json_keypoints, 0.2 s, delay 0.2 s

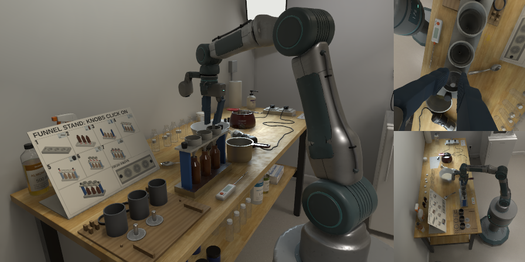R 500 -220 227, 4 0 -100, 100 -5 4, 23. Base. Camera 29 628 484, 50 -81 -29, -86 -52 -4
{"arm": {"points": [494.5, -219.9, 347.0, 478.1, -219.1, 226.2, 521.2, -221.3, 228.1]}, "base": [0.0, 0.0, 0.000]}

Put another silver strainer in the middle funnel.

{"arm": {"points": [496.7, -119.7, 349.6, 478.9, -119.5, 229.0, 522.0, -121.4, 230.3]}, "base": [0.0, 0.1, 0.000]}
